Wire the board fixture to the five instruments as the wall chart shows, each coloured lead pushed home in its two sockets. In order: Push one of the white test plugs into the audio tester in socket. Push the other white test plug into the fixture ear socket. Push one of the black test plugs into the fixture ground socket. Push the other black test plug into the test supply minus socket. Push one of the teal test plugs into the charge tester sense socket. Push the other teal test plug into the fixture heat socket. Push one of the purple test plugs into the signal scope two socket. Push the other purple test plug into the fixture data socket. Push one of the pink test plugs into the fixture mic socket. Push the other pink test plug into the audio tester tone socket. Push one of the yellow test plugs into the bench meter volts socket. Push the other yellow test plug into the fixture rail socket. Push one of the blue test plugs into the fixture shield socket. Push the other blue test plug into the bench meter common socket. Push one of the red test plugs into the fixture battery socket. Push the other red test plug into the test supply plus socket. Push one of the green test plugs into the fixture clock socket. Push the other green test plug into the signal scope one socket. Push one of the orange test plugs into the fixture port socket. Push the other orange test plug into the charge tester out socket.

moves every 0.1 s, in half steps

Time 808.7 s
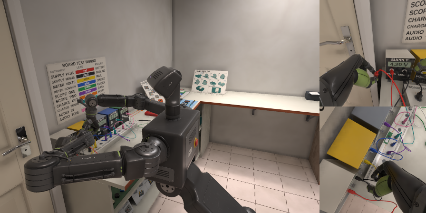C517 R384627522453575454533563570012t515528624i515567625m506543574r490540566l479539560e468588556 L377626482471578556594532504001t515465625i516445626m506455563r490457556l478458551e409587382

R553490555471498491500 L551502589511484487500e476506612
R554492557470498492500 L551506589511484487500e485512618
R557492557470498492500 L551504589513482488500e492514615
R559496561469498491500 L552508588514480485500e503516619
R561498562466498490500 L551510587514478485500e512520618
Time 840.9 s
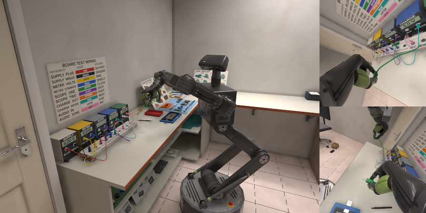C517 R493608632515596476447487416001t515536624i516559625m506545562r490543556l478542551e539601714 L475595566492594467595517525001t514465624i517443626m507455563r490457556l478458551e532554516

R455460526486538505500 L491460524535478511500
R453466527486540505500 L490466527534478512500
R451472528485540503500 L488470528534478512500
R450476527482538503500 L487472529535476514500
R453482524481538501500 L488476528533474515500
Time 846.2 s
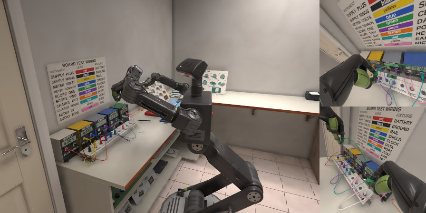C517 R454598623476587457405470493001t516536624i516558625m506545562r490543556l478542550e552599668 L428586566482597515595513529001t514465624i517443626m507455563r490457556l478458551e464555488

R492518513488520501500 L503540510520484503500
R488530524482528503500 L503568518528478507500
R484542532478534504500 L503590525533474511500
R479548535476536501500 L503602528535472511500e479556518
R476552538474536499500 L505606526537472513500
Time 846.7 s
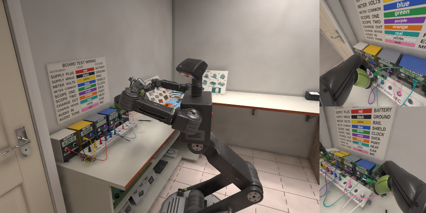C517 R449608630462578451408470524001t516536624i516558625m506545562r490543556l478542550e560599668 L428606572470589536586509550001t514465624i517443626m507455563r490457556l478458551e459567491

R475554541474536499500 L502608523535472514500
R475554541475536496500t501510497i502489496 L504608522532474514500
R475554541472536493500t501509498i502491497 L505606516529478513500e492574533
R477546537475532493500i502490497 L503592510523486511500e495578524
R485532523482524496500i501492497 L501562504e497570512
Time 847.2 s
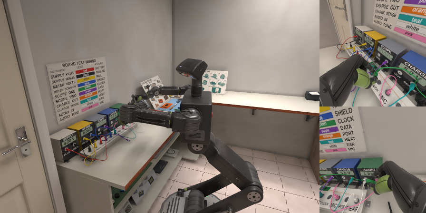C517 R441622642448567447420484558001t516536624i516558625m506545562r490543556l478542550e560602668 L428634579452571551574501568001t514465624i517443626m507455563r490457556l478458551e456588498

R491516512490514497500 L502532499503498500500e498550504
R498504504496506498500i501491497 L502510496e501524502
R502498499
hold
hold
hold
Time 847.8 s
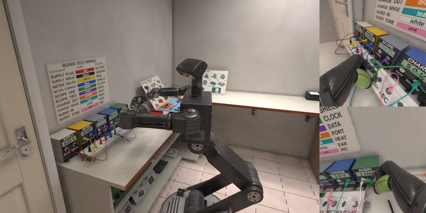C517 R440625643446565447424488564001t516536625i516558625m506545562r490543556l478542550e560603668 L428638579452571552573500568001t514465624i517443626m507455563r490457556l478458551e456595498

L495502504
L490506510503500500500e503522510
L483512517e503538508
L477514519504500499500e505544511
L483512515e505534511
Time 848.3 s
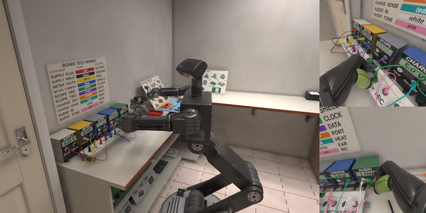C517 R440625643446566447424488564001t516536625i516558625m506545562r490543556l478542550e560603668 L425641583452570553573498568001t514465624i517443626m507455563r490457556l478458551e456601500

L495510506503500500500t502490497i501511496e504522505
L500504500t502491498i501510497e502514503
hold
L500498497
hold
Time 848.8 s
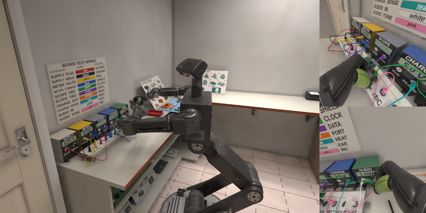C517 R440625643446566447424488564001t516536625i516558625m506545562r490543556l478542550e560603668 L424642584452569554573498568002t514466624i516443626m507455563r490457556l478458551e457605500

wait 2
L503498498
L504500499
L504504499
L502504499
L500504497
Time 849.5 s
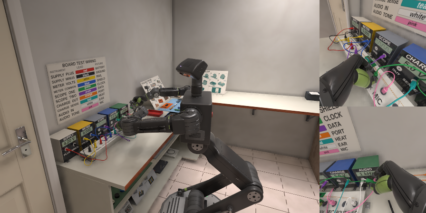C517 R440625643446566447424488564001t516536625i516558625m506545562r490543556l478542550e560603668 L424644585452569554573498568002t514466625i516443626m507455563r490457556l478458551e457605501

L500504497e503516500
hold
hold
hold
L500502500t502489496i502511495
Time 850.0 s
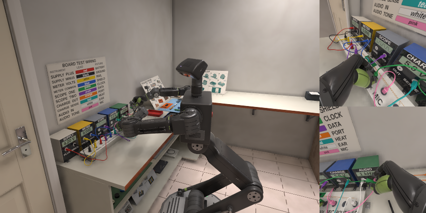C517 R440625643446566447424488564001t516536625i516558625m506545562r490543556l478542550e560603668 L424644585452569554573498568002t514466625i516443626m507455563r490457556l478458551e457607500

L501506502t502483494i503517493
L501506502t502480492i503519491
L500506500t503476491i504522490
L502506499t503473488i505526487
L504506495t504469486i506529485
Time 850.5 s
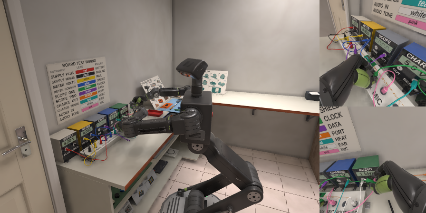C517 R440625643446566447424488564001t516536625i516558625m506545562r490543556l478542550e559603668 L424645585452569554573498568000t514465624i516444625m507455563r490457556l478458551e457608501

L504506495t505466483i507532482
L504506495t505463481i507535479
L503504498
L500506500e504514505
L501508502t506464481i507535479e506522508
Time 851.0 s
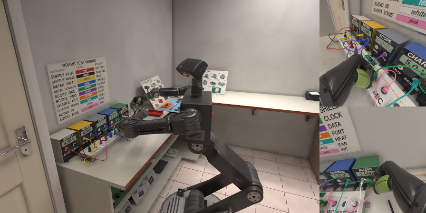C517 R440625643446565447424488564001t516536625i516558625m506545562r490543556l478542550e559603668 L424646585452569554573498568000t514464624i517444625m507455563r490457556l478458551e458609501

L501508502e506520508
L502508499e504514502
L503510498
hold
hold
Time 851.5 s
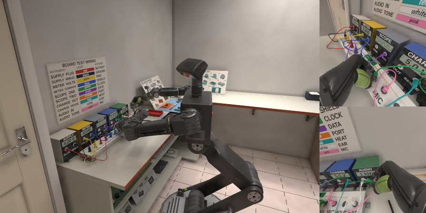C517 R440625643446565447424488564001t516536625i516558625m506545562r490543556l478542550e559603668 L424646585451569554573498568000t514464624i517444625m507455563r490457556l478458551e458612501

hold
L503510500
L503514500
L501516502
L501516502
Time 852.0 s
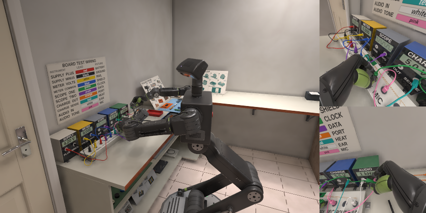C517 R440625643446565447424488564001t516536625i516558625m506545562r490543556l478542550e559603668 L424646585451568554573498569000t514464624i517444625m507455563r490457556l478458551e458612501

L503516500
L503518498
hold
L504516499
hold
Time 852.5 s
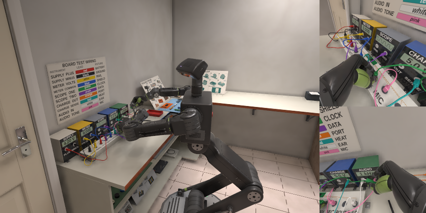C517 R440625643446566447424488564001t516536625i516558625m506545562r490543556l478542550e560603668 L424647585451568554573498569000t515464624i517444625m507455563r490457556l478458551e458613501

L504510502
hold
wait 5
L504506499t502481493i503520492
L503502498t500501500i500501500
L500500497t500502500i500498500
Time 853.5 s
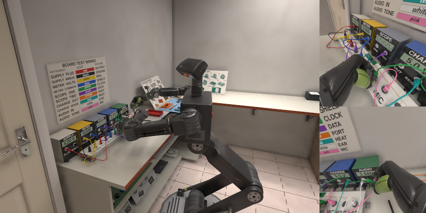C517 R440625643446565447424488564001t516536625i516558625m506545562r490543556l478542550e560603668 L424647585451569554573498569000t515464624i517443626m507455563r490457556l478458551e458613501

L500498497t500504500i499497500
Lt500507500i499492499m500500502r500501502l500501501
L502496496t500508500i498492499m500499504r500503503l501502505
Lt500504500m500501504r500502506l500501503
Li499498500m500502507r500501504l501502504
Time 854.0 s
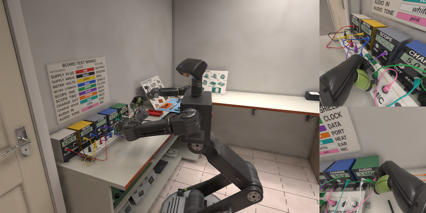C517 R440625643446565447424488564001t516536625i516558625m506545562r490543556l478542550e560603668 L424647585452569554573497568014t515473624i515435625m507455566r490460559l478460555e458613500

Lm500501506r500500503l501502503
Lm500499504r500500502
R502498496 L502494496m500500502r500500502l500500502
R511496492 L506480488m500500502r500500502
R525494484 L511462477r500500502l500500501
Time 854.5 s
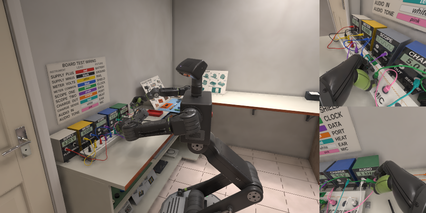C517 R441625643446566447424488564001t516536625i516558625m506545562r490543556l478542550e560603668 L425646584452569554573498568012t515472624i515434625m507456573r490460564l478461558e458612499

R546486464 L509450459r500500502l501500502e488474467
R559480439 L504446445e486470451
R546480417 L497454442510506493500e490482435
R522480402t501511496i501489496 L492464449518510484500m499500501e493490416
R508480395t501513495i502488495 L488470449525514479500
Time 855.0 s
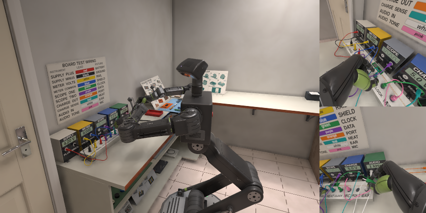C517 R452621625445565448424488564001t516536624i516558625m506545562r490543556l478542550e565600668 L425634571458568560575489565012t515472624i515434625m507456574r490460566l479461560e455607483

R502478397t501511496i501490496 L488470449529516476500
R496478399t501509497i501492498 L488470447531518475500
R491478400e398544483 L488472447531518475500
R485482405498504497500e382538470 L487474448531518475500
R479484411495510494500 L486476451531518478500
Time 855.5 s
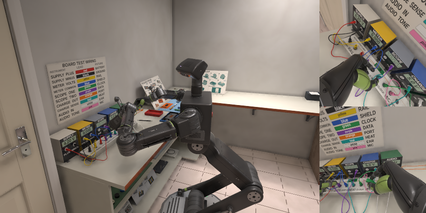C517 R449615598445565448425489565001t515537624i516559626m506545562r490543556l478542550e539612664 L422626558485555582577454545012t515472624i515434625m506456574r490460566l479461560e460609457

R475488422489520488500 L487480455527514480500
R472490434483528483500 L488480459523512481500
R470494442481532481500t501510497i502490496 L490484463521514482500
R468498446480534480500 L491484464523514483500e523500461
R465500452480536480500t501509498i501491497 L490486465523512483500
